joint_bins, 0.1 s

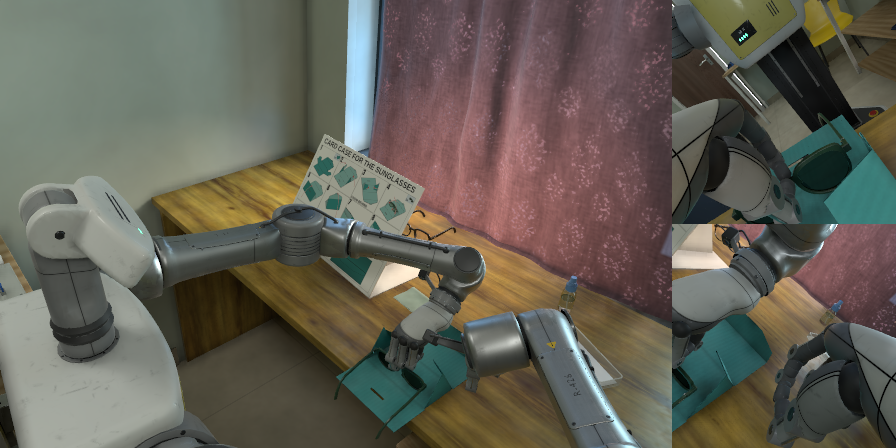R joints 80 74 -72 110 -102 51 -141, 602 -179 870, 2 10 -99, 92 38 6, 0, tips 19 46 119, 25 56 120, 7 48 68, -11 46 60. L joints 86 16 -72 55 133 -110 -110, 573 -27 786, -25 -3 -97, 96 11 -25, 0, tips 18 -43 122, 19 -58 124, 7 -48 70, -11 -46 62. Torso joints 539. Base. Camera 12 -552 1565, 51 69 -51, 81 -59 2

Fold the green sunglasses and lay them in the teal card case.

128 128 128 128 128 128 128 1 127 124 130 127 131 130 128 128 128 128 128 128 128 126 128 124 127 126 126 0 128 128 128 128 128 128 128 128 128 128 128 128 128 128 128 128
